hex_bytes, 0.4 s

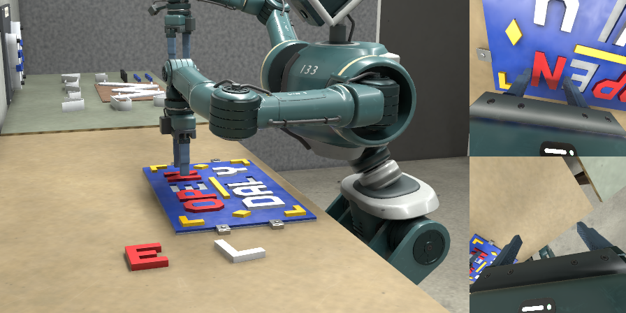R -158 192 1899, 0 100 0, 25 0 97, 110. L -121 385 1426, -1 100 0, 26 0 -97, 64. Base. Camera 422, 0 25 97, 100 0 0

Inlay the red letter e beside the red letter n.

800800800800800800000715ABC6E18087FBA9F7B6800800800
